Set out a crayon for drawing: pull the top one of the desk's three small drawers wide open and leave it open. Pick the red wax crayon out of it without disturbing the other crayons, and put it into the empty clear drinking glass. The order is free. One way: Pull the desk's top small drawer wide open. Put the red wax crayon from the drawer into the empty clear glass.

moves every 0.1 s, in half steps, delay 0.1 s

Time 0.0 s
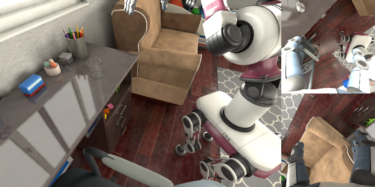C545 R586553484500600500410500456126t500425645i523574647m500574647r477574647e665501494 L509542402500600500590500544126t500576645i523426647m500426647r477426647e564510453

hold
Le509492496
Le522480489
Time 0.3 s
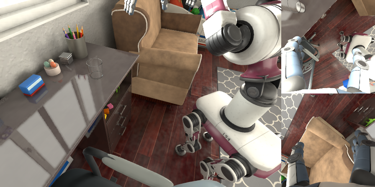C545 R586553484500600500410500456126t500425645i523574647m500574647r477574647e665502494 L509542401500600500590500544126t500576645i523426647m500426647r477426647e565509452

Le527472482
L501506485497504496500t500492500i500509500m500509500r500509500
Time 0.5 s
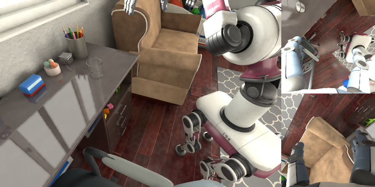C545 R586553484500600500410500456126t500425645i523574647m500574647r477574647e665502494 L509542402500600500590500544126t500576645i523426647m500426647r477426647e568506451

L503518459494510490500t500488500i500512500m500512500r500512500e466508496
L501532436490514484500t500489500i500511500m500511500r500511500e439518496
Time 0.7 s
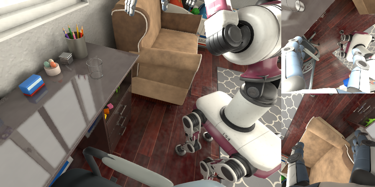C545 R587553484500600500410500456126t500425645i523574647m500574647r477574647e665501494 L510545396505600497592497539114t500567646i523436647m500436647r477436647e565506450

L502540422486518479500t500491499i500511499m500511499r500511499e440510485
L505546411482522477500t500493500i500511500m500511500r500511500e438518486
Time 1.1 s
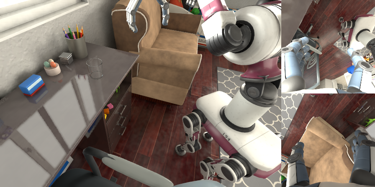C545 R586554484500600500410500456126t500425645i523574647m500574647r477574647e665501494 L511556377519597483596486525094t500559646i523448647m500448647r477448647e551511448

L502570420477526484500t500493500i500512500m500512500r500512500
L502576425475526487500t500492499i500512500m500512500r500512500
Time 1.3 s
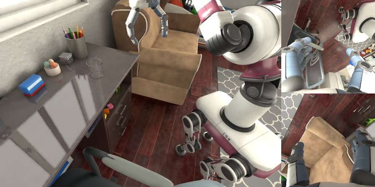C545 R587553483500600500410500456126t500425645i523574647m500574647r477574647e665501494 L511563368522594473597482517083t500556646i523455647m500455647r477455647e547513447

L499584436474526489500t500491499i500512500m500512500r500512500
L497592449474528494500t500490500i500512500m500512500r500512500
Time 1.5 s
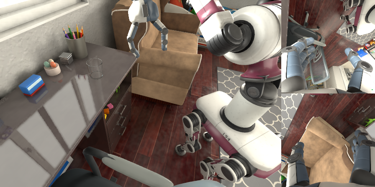C545 R586553484500600500410500456126t500425645i523574647m500574647r477574647e665501494 L511570363524591465597479512074t500552645i523460647m500460647r477460647e543516448

L496598460474528498500t500490500i500512500m500512500r500512500
L496602473476528503500t500489500i500505500m500505500r500505500
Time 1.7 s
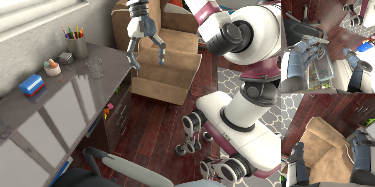C545 R587553484500600500410500456126t500425645i523574647m500574647r477574647e665501494 L511583357520586453598479502059t500546645i523469647m500469647r477469647e542521450

L494608486478526507500t500490500i500505500m500505500r500505500e502548535
L494610499482526509500t500489500e504546531
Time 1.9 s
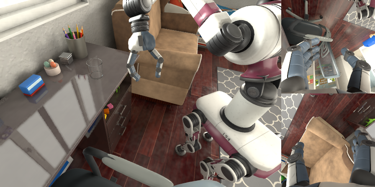C545 R586553484500600500410500456126t500425645i523574647m500574647r477574647e665501494 L510595356513582445598481494052t500540645i523470647m500470647r477470647e542526453

L493608510487524512500t500488500e507534526
L493606519491522513500t500492499i500505499m500505499r500505499
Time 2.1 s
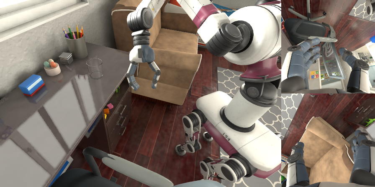C545 R586553484500600500410500456126t500425645i523574647m500574647r477574647e665502494 L509607357505580440598484486044t500534645i523472647m500472647r477472647e542531456

L494604524494522515500t500497500i500501500m500501500r500501500
L493596530499520515500t500494498i500503499m500503499r500503499
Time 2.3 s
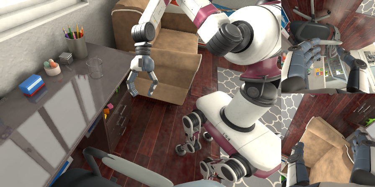C545 R586553484500600500410500456126t500425645i523574647m500574647r477574647e665501494 L508615359498579439597487481040t500532645i523474646m500474646r477474646e542532456

L493586532502516514500t500498500i500498500m500498500r500498500
L494574529502514514500
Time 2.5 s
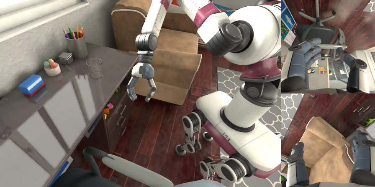C545 R586553484500600500410500456126t500425645i523574647m500574647r477574647e665501494 L507625362490579439596492475038t500530644i523474646m500474646r477474646e539529453

L497564528504512513500
L498562530508512511500e420434353
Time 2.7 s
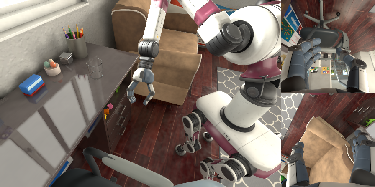C545 R586553484500600500410500456126t500425645i523574647m500574647r477574647e665501494 L507632365484579440596497471040t500530645i523472646m500472646r477472646e532520440

L494568538510514512500e427490388
L492578543511514517500e431534429
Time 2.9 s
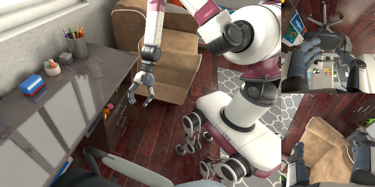C545 R587553483500600500410500456126t500425645i523574647m500574647r477574647e665501493 L506641370476580445594503465040t500530645i523472646m500472646r477472646e524518428

L491588549515514519500e433562455
L491590554521514520500e436576449
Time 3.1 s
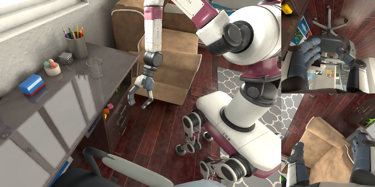C545 R586554484500600500410500456126t500425645i523574647m500574647r477574647e665502494 L505649374470581449592510462040t500530645i523472646m500472646r477472646e517525424

L493588553526514520500e437586439
L494588551529514522500
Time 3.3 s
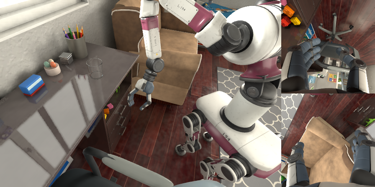C545 R587553483500600500410500456126t500425645i523574647m500574647r477574647e665501493 L504661382460583460588523458040t500530645i523472646m500472646r477472646e511533418

L495588549530514520500
L494582551531512518500e465600458
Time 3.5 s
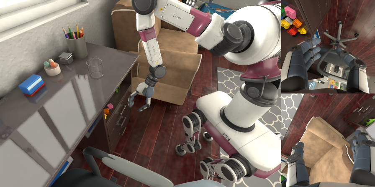C545 R586554484500600500410500456126t500425645i523574647m500574647r477574647e665502494 L504668387454583469585531457040t500530645i523472646m500472646r477472646e505545412

L497576546533512519500
L498574544533512519500
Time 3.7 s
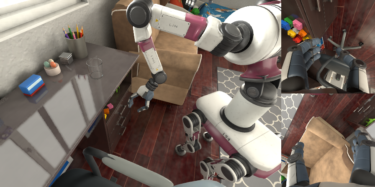C545 R587553484500600500410500456126t500425645i523574647m500574647r477574647e665501494 L503676392447582480580542458040t500530645i523472646m500472646r477472646e502555408

L497572541532510516500
L499566538533510515500
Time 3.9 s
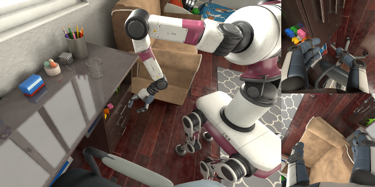C545 R586553484500600500410500456126t500425645i523574647m500574647r477574647e665502494 L502684398441580492576552461040t500530645i523472646m500472646r477472646e501566405

L500564536535510516500
L501560534533510515500
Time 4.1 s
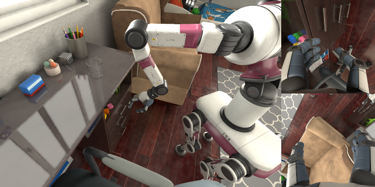C545 R587553484500600500410500456126t500425645i523574647m500574647r477574647e665501494 L502690402436576504571562467040t500530645i523472646m500472646r477472646e502575404

L501556530529508513500
L503548524527508509500
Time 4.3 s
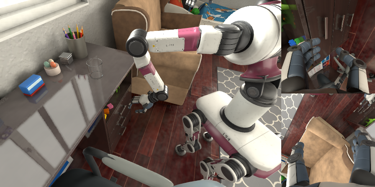C545 R586553484500600500410500456126t500425645i523574647m500574647r477574647e665502494 L501696406432572513567569472040t500530645i523472646m500472646r477472646e504584405

L503538520523506507500
L504526513515504506500
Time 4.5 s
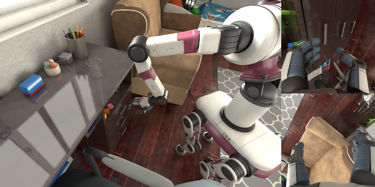C545 R586553484500600500410500456126t500425645i523574647m500574647r477574647e665502494 L502700409430568521564573477040t500530645i523472646m500472646r477472646e505590406

L502512505
hold
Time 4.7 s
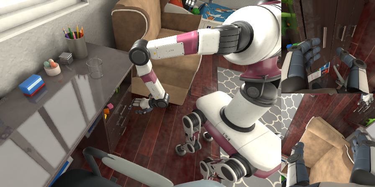C545 R586553484500600500410500456126t500425645i523574647m500574647r477574647e665502494 L502701410429567524563575479040t500530645i523472646m500472646r477472646e506593406

hold
hold
L482510504498500490500
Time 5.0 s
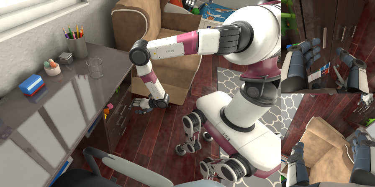C545 R586553484500600500410500456126t500425645i523574647m500574647r477574647e665502494 L502701409429567524563575479040t500530645i523472646m500472646r477472646e506593406

L463518510494502481500
L451522513492502476500
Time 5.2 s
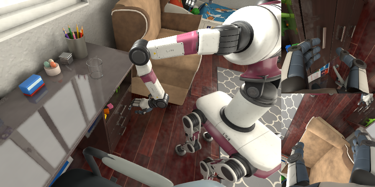C545 R586553484500600500410500456126t500425645i523574647m500574647r477574647e665502494 L499703410432570523566571478040t500530645i523472646m500472646r477472646e505589405

L452522511490502475500
L456524511491502478500
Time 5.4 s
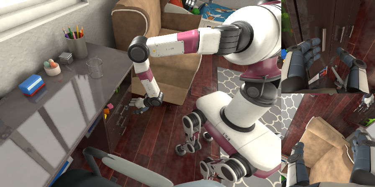C545 R587553484500600500410500456126t500425645i523574647m500574647r477574647e665502494 L494705411439576521572564475040t500530645i523472646m500472646r477472646e504585405

L463524510494500481500
L474528507496500487500
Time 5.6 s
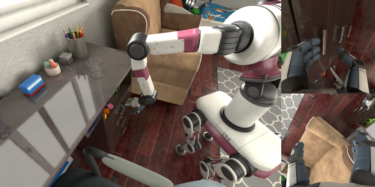C545 R586553484500600500410500456126t500425645i523574647m500574647r477574647e665502494 L489709413447582519578557473040t500530645i523472646m500472646r477472646e503583405

L484530505496500491500
L492530503
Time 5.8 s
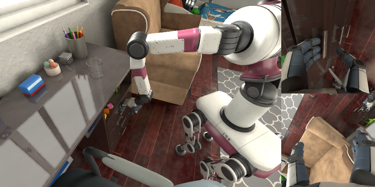C545 R586553484500600500410500456126t500425645i523574647m500574647r477574647e665502494 L487711413449584518579554472040t500530645i523472646m500472646r477472646e504584406

L496526500
L495530502501500498500
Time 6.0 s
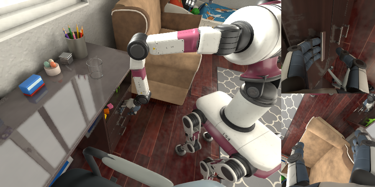C545 R587553484500600500410500456126t500425645i523574647m500574647r477574647e665501494 L487713413449584518579554472041t500530645i523471646m500472646r477472646e505586406

L495536502
L495530502i500503500m500503500r500503500
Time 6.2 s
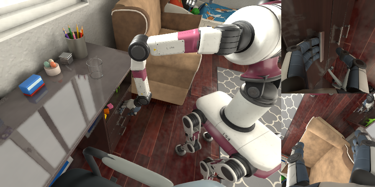C545 R587553484500600500410500456126t500425645i523574647m500574647r477574647e665502494 L487717413448584518579555472043t500530645i523469647m500470647r477470647e505589407

Li500504500
Li500505500m500504500r500504500
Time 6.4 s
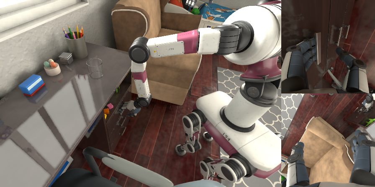C545 R587553484500600500410500456126t500425645i523574647m500574647r477574647e665502494 L487717413448583518579555472043t500530645i523469647m500469647r477470647e506590407

Lm500505500
L496510503i500505499r500504499
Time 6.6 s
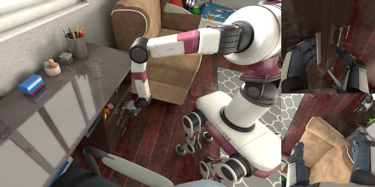C545 R587553484500600500410500456126t500425645i523574647m500574647r477574647e665502494 L487717413448583518579555472042t500530645i523470647m500470647r477470647e506590407

L508508497i500506499m500505499r500505499
L524508492m500505499
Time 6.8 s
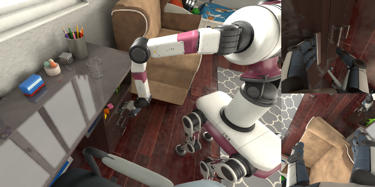C545 R587553484500600500410500456126t500425645i523574647m500574647r477574647e665502494 L487718413448583518579555472042t500530645i523470647m500470648r477470647e506591407

L547506483
L571504476i500509498m500508498r500508499
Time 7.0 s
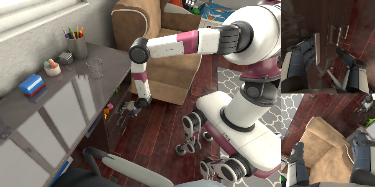C545 R586553484500600500410500456126t500425645i523574647m500574647r477574647e665502494 L492718412449584518579554472045t500530645i523467648m500468648r477467647e506591407

L588504469i500510498m500510498r500510499e505520494
L600504463i500511497
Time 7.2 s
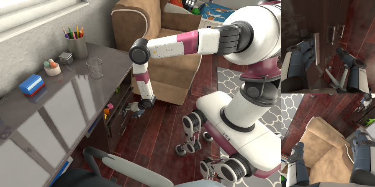C545 R586553484500600500410500456126t500425645i523574647m500574647r477574647e665502494 L501718409449584518580554472045t500530645i523468648m500468647r477468647e507593407

L608502461i500512497m500512497r500511498
L610502460i500513497r500512498
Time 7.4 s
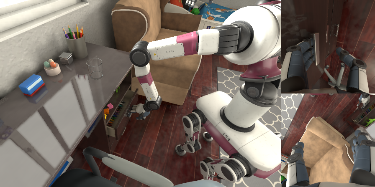C545 R586553484500600500410500456126t500425645i523574647m500574647r477574647e665502494 L508718406450584518580554472044t500530645i523468647m500468647r477469648e508596407

L610502460m500512497r500512497
L611502458i500513497m500512497
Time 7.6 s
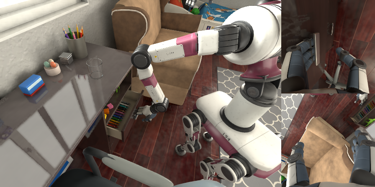C545 R586553484500600500410500456126t500425645i523574647m500574647r477574647e665502494 L519718402449584518580554472043t500530645i523469647m500469647r477469647e510601407

L610502460i500513497m500513497r500512497
L606502460i500514497r500512497
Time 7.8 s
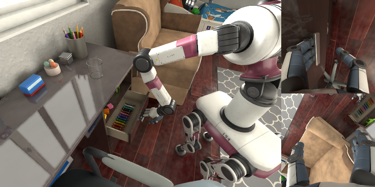C545 R586553484500600500410500456126t500425645i523574647m500574647r477574647e665502494 L529718399449584518579554472042t500530645i523470647m500470647r477470647e513607408

L595502463m500513497r500512497
L584502467m500513497r500512497
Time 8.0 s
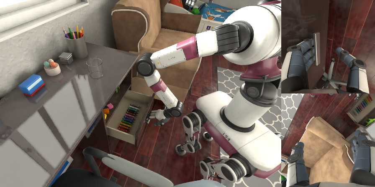C545 R586553484500600500410500456126t500425645i523574647m500574647r477574647e665502494 L539718395449584518579554472042t500530645i523470647m500470647r477471647e517613408

L567502474i500514496m500513497r500512497
L551502479
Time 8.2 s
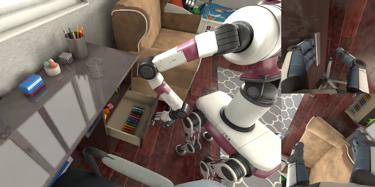C545 R587553484500600500410500456126t500425645i523574647m500574647r477574647e665502494 L545718393449584518579554472041t500530645i523471647m500471647r477471647e520617408

L532502485i500514496m500513496r500512496
hold
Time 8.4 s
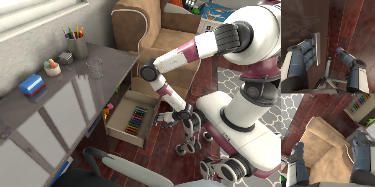C545 R587553484500600500410500456126t500425645i523574647m500574647r477574647e665502494 L548718392449584518579554472041t500530645i523471647m500471647r477472647e522619408

Li500514496
hold
L510500494i500514496m500513496
L507488495
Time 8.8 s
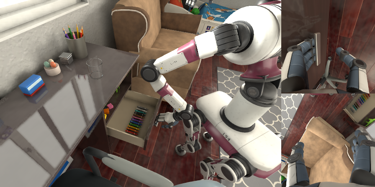C545 R587553484500600500410500456126t500425645i523574647m500574647r477574647e665502494 L548718392449584519579555472041t500530645i523471647m500472647r477472647e522619408

L503474495
L505456496e478472491
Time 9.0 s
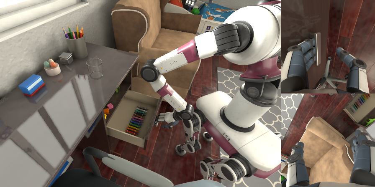C545 R586554484500600500410500456126t500425645i523574647m500574647r477574647e665502494 L548717392450584518580554472038t500530645i523474647m500474647r477475647e521618408

L510434489
L515412479501500498500i500507495m500506496r500504496
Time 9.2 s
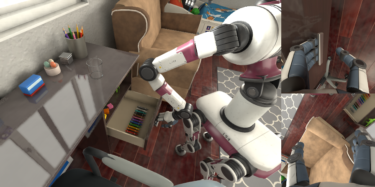C545 R586553484500600500410500456126t500425645i523574647m500574647r477574647e665501494 L547713392451585518580553472034t500530645i523478647m500478647r477478647e518615407

L518402469501502494500i500506495m500505496r500503496
L496420464505506487500i500494501m500494501r500494501
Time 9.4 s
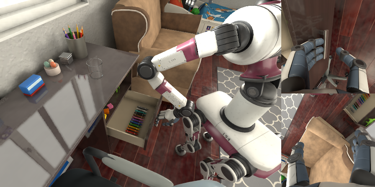C545 R587553484500600500410500456126t500425645i523574647m500574647r477574647e665501494 L549704390452586519581552472029t500530645i523484643m500483644r477482644e515610405

L474432460506506480500i500489503m500490503r500491503
L450440466504506479500i500489504m500490503r500491503
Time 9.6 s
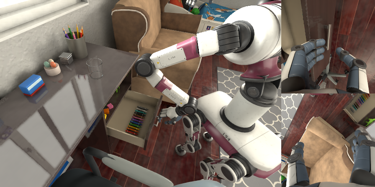C545 R586553484500600500410500456126t500425645i523574647m500574647r477574647e665501494 L548697386457588521583547470032t500530645i523481644m500480644r477479644e509601402

L430452473502504479500
L415468481500502478500e465374502
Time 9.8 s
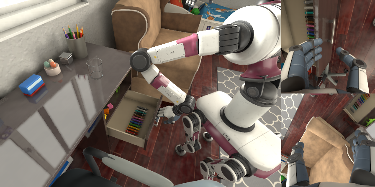C545 R587553484500600500410500456126t500425645i523574647m500574647r477574647e665501494 L540690382467592523587539469039t500530645i523473646m500473646r477473646e504587399

L407480488498500479500
L401494492492500480500
